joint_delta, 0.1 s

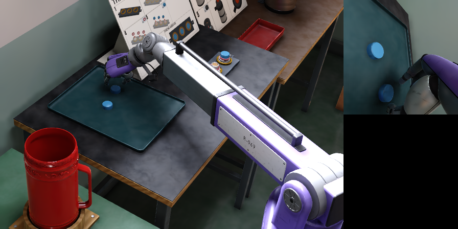R joints 43 85 239 32 -55 -92, 700 -507 42, 18 -40 -90, 88 47 -3, 23, tips 15 18 122, 15 77 123, 6 36 87, -8 31 78, -18 33 70. Torso joints 645. Base. Camera 246 951 1200, 13 -76 -64, -96 -25 10

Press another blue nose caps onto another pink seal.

R500497500501502498500t500500499i500501500m500500500r500500499l500500500 B500500500
